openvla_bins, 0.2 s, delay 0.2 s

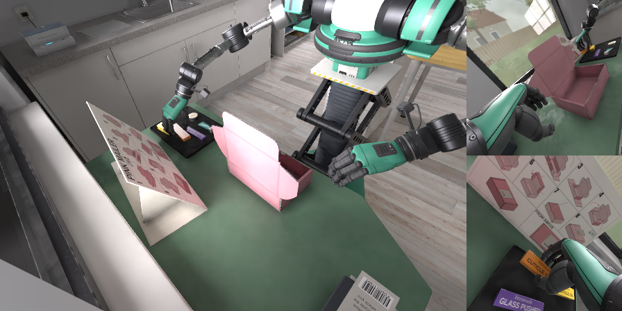R -205 -95 923, 5 66 75, -74 53 -41, 27, tips 15 26 124, 21 69 125, 4 68 126, -13 65 121, -27 65 110. L 279 45 613, -30 60 75, 95 12 28, 40, tips 15 -19 124, 21 -74 126, 4 -74 125, -13 -75 121, -28 -76 109. Base. Camera 643, -9 -70 -71

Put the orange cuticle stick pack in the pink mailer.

157 123 117 126 110 109 32 128 128 128 128 128 128 128 128 128 128 128 128 128 128 128 128 128 128 128 128 128 106 128 128 128 128 128 128 128 128 128 128 128 128 128 128 128 128 128 128
